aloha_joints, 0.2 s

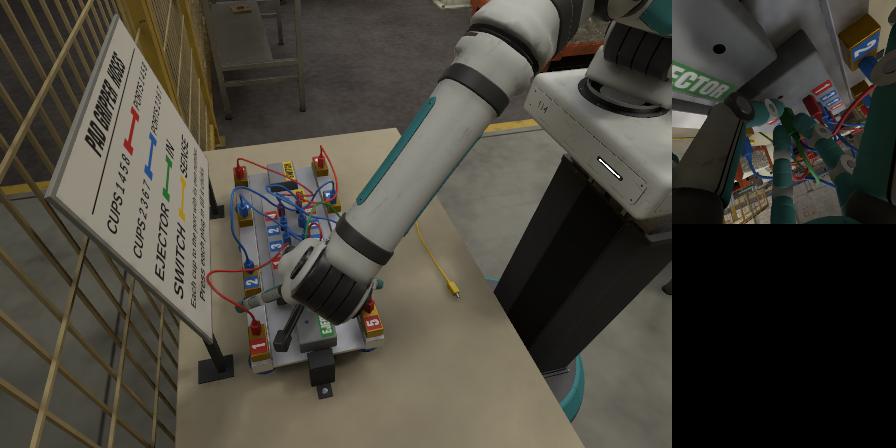R joints -25 59 75 -39 69 138, 646 116 124, 2 -64 -77, -2 -77 64, 15, tips 0 -14 146, 112 -36 130, 11 11 147, -11 11 147, -113 -37 129. Torso joints 806. Base. Camera 695 518 668, -16 -67 -73, -97 22 1
[-0.443, 1.028, 1.312, -0.677, 1.210, 2.406, 0.09, 0.000, -0.014, 0.146, 0.112, -0.036, 0.130, 0.011, 0.011, 0.147, -0.011, 0.011, 0.147, -0.113, -0.037, 0.129, 0.806, 0.000, 0.000, 0.000]

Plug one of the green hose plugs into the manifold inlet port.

[-0.457, 0.984, 1.400, -0.679, 1.182, 2.443, 0.13, 0.000, -0.015, 0.147, 0.113, -0.037, 0.129, -0.025, 0.010, 0.129, 0.025, 0.008, 0.128, -0.113, -0.036, 0.129, 0.806, 0.000, 0.000, 0.000]
